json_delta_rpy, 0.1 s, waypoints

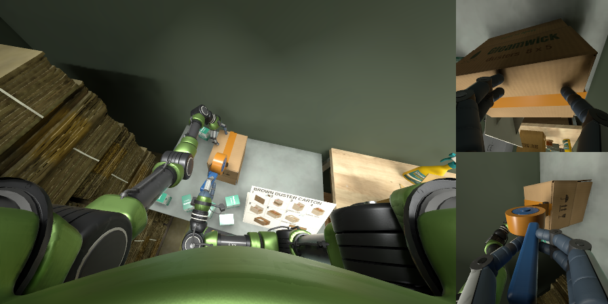R 318 74 390, 87 -18 -47, -46 9 -88, 15, tips 0 -18 145, 12 14 145, -12 15 145. L 666 46 240, -29 -29 -91, 82 -57 -8, 88, tips 0 54 146, 12 -51 147, -12 -51 147. Base. Head 0 60. Camera 96 1 1041, 50 0 -86, 0 -100 0

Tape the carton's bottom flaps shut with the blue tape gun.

{"right": {"position": {"x": -1.0, "y": -0.3, "z": -0.2}, "rotation": {"roll": -0.1, "pitch": 0.2, "yaw": -0.1}, "grip": 0.00, "thumb": {"thumb_x": 0.0, "thumb_y": 22.5, "thumb_z": -10.7}, "index": {"index_x": 0.0, "index_y": -18.0, "index_z": -7.9}, "middle": {"middle_x": 0.0, "middle_y": -12.9, "middle_z": -4.9}}, "left": {"position": {"x": -3.8, "y": -0.8, "z": -10.5}, "rotation": {"roll": 1.4, "pitch": 1.8, "yaw": -0.1}, "grip": 0.71, "thumb": {"thumb_x": 0.0, "thumb_y": 1.5, "thumb_z": -0.1}, "index": {"index_x": 0.0, "index_y": -0.3, "index_z": 0.0}, "middle": {"middle_x": 0.0, "middle_y": -0.2, "middle_z": 0.1}}, "base": {"forward": -0.3, "left": -0.5, "turn_left": 0.0}, "head": {"pan": -0.1, "tilt": -0.5}}
